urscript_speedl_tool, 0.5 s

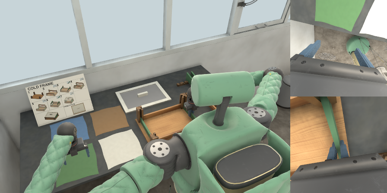R 312 1199 1239, 0 100 0, 92 0 39, 11. L -384 1003 721, 1 100 0, 92 0 39, 110. Base. Camera 1235, -2 63 77, 100 3 0

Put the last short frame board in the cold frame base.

speedl(in_tool([0.000, -0.001, 0.007, 0.00, 0.00, 0.00]), a=5) # right
rq_move(184) # right
speedl(in_tool([-0.001, 0.000, 0.000, 0.00, 0.00, 0.00]), a=5) # left
rq_move(0) # left
set_base([0.000, 0.000, 0.000])
